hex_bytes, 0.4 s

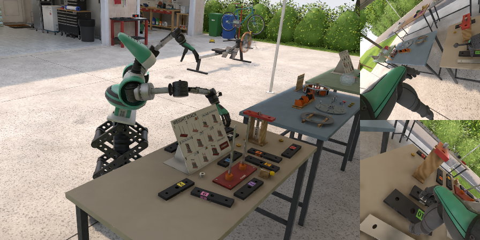R 336 838 2093, 3 100 2, 78 -1 -62, 76, tips 15 2 124, 21 92 125, 4 92 125, -12 93 121, -27 91 108. L 96 491 2440, 0 100 0, -100 0 -9, 96, tips 15 12 123, 21 -106 124, 4 -106 125, -13 -107 122, -28 -104 102. Base. Camera 907, 2 37 93, 100 -5 0

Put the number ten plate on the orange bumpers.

7D983094B8008008004487FE81F8078007E67F88007E48008017D78007FC7CD80D800800800800800800000800800800800800800800800800800800800800800800800800800
